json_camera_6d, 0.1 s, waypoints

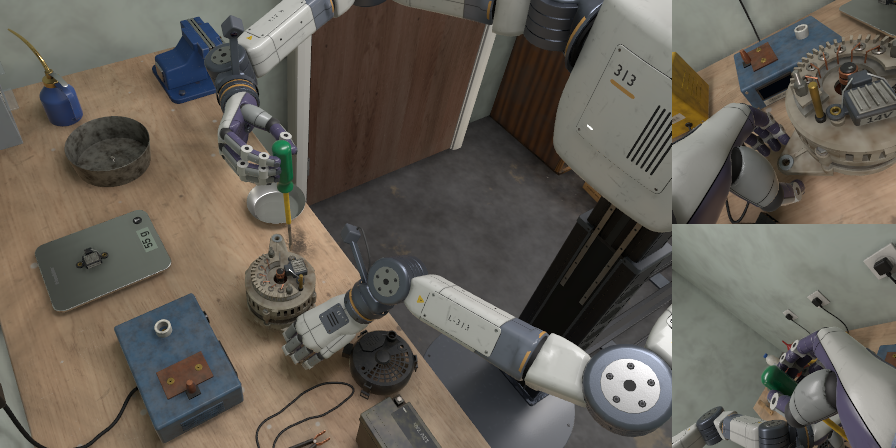R -75 -95 779, 80 51 -33, -60 58 -56, 19, tips 17 33 123, 21 67 125, 5 66 124, -12 65 122, -28 64 109. L -44 189 963, -20 42 88, 86 -36 37, 44, tips 15 -17 124, 21 -76 125, 4 -76 125, -12 -76 122, -28 -79 109. Base. Camera 914, 6 -64 -77
{"right": {"position": [-0.075, -0.095, 0.779], "rotation": [0.095, -0.638, -0.764, -0.598, 0.578, -0.556], "gripper": 0.019, "thumb": [0.017, 0.033, 0.123], "index": [0.021, 0.067, 0.125], "middle": [0.005, 0.066, 0.124], "ring": [-0.012, 0.065, 0.122], "little": [-0.028, 0.064, 0.109]}, "left": {"position": [-0.044, 0.189, 0.963], "rotation": [-0.476, -0.830, 0.289, 0.856, -0.363, 0.369], "gripper": 0.044, "thumb": [0.015, -0.017, 0.124], "index": [0.021, -0.076, 0.125], "middle": [0.004, -0.076, 0.125], "ring": [-0.012, -0.076, 0.122], "little": [-0.028, -0.079, 0.109]}, "base": [0.000, 0.000, 0.000]}

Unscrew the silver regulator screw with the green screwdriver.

{"right": {"position": [-0.077, -0.099, 0.783], "rotation": [0.089, -0.629, -0.773, -0.865, 0.336, -0.373], "gripper": 0.005, "thumb": [0.017, 0.058, 0.112], "index": [0.021, 0.053, 0.121], "middle": [0.005, 0.057, 0.121], "ring": [-0.013, 0.062, 0.122], "little": [-0.028, 0.064, 0.109]}, "left": {"position": [-0.044, 0.189, 0.962], "rotation": [-0.474, -0.828, 0.298, 0.858, -0.358, 0.368], "gripper": 0.044, "thumb": [0.015, -0.017, 0.124], "index": [0.021, -0.076, 0.126], "middle": [0.004, -0.077, 0.125], "ring": [-0.012, -0.077, 0.122], "little": [-0.028, -0.078, 0.109]}, "base": [0.000, 0.000, 0.000]}
